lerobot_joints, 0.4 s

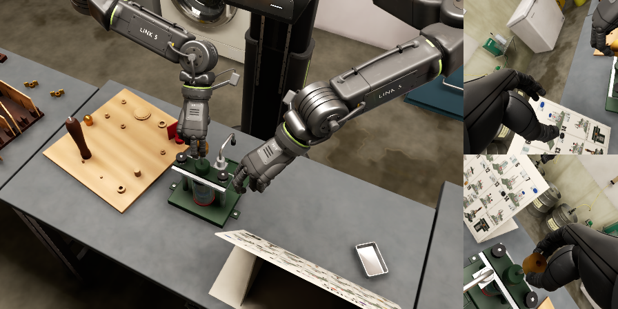R joints 87 21 -101 109 46 -69 80, 487 40 247, 0 0 -100, 94 34 0, 26, tips 13 20 104, 20 58 105, 5 58 105, -8 34 48, -18 34 44. L joints 114 54 -123 101 99 -37 3, 558 205 321, 0 0 -100, -76 64 0, 50, tips 12 -8 104, 20 -70 106, 5 -71 105, -8 -34 56, -18 -33 50. Torso joints 805. Base. Camera 964 340 985, -53 -25 -81, -45 89 2
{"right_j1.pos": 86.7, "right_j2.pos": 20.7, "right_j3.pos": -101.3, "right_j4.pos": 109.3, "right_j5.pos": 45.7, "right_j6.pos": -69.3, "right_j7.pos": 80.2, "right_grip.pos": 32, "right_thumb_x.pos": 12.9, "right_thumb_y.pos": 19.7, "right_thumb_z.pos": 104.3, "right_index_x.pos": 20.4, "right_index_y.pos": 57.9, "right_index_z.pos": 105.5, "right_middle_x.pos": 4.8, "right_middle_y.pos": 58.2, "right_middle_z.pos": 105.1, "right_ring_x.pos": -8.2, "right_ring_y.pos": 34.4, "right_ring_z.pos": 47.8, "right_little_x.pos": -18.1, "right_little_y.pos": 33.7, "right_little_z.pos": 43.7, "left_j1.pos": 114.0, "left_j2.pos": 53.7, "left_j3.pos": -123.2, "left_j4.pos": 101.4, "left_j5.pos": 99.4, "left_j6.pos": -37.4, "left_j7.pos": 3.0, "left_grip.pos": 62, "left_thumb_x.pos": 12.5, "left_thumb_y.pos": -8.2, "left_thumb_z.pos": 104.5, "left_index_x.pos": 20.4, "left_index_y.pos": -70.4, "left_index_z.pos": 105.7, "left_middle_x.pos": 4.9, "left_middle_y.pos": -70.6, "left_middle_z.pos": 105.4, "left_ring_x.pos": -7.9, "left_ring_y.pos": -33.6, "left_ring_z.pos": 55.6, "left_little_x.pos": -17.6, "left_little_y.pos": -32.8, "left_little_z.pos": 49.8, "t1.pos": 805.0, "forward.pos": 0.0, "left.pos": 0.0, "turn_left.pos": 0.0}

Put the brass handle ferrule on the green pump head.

{"right_j1.pos": 85.9, "right_j2.pos": 21.1, "right_j3.pos": -101.4, "right_j4.pos": 109.4, "right_j5.pos": 44.6, "right_j6.pos": -68.5, "right_j7.pos": 80.6, "right_grip.pos": 14, "right_thumb_x.pos": 13.9, "right_thumb_y.pos": 35.0, "right_thumb_z.pos": 100.2, "right_index_x.pos": 19.1, "right_index_y.pos": 49.0, "right_index_z.pos": 103.4, "right_middle_x.pos": 4.8, "right_middle_y.pos": 51.7, "right_middle_z.pos": 102.6, "right_ring_x.pos": -8.3, "right_ring_y.pos": 34.1, "right_ring_z.pos": 48.3, "right_little_x.pos": -17.6, "right_little_y.pos": 33.2, "right_little_z.pos": 44.0, "left_j1.pos": 114.0, "left_j2.pos": 53.7, "left_j3.pos": -123.2, "left_j4.pos": 101.4, "left_j5.pos": 99.4, "left_j6.pos": -37.4, "left_j7.pos": 3.0, "left_grip.pos": 62, "left_thumb_x.pos": 12.6, "left_thumb_y.pos": -8.1, "left_thumb_z.pos": 104.4, "left_index_x.pos": 20.3, "left_index_y.pos": -69.8, "left_index_z.pos": 105.7, "left_middle_x.pos": 4.9, "left_middle_y.pos": -70.8, "left_middle_z.pos": 105.5, "left_ring_x.pos": -8.0, "left_ring_y.pos": -33.6, "left_ring_z.pos": 55.7, "left_little_x.pos": -17.4, "left_little_y.pos": -32.4, "left_little_z.pos": 49.5, "t1.pos": 805.0, "forward.pos": 0.0, "left.pos": 0.0, "turn_left.pos": 0.0}
